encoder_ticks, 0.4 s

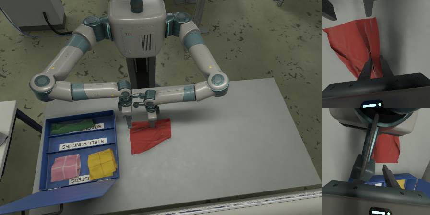R joints 96 30 -103 127 73 -81 9, 526 -96 981, 26 0 -97, 97 0 26, 51. L joints 91 20 -109 117 74 -74 10, 510 33 899, 13 0 -99, -99 0 -13, 29. Torso joints 747. Base. Camera 980 -5 2045, -45 8 -89, 11 99 4
3145,2391,875,3488,2880,1130,2148,51,3085,2272,809,3377,2894,1201,2167,29,747,0,0,2048

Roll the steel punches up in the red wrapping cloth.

3145,2384,869,3516,2837,1118,2183,51,3082,2273,841,3260,3102,1193,1998,20,747,0,0,2048
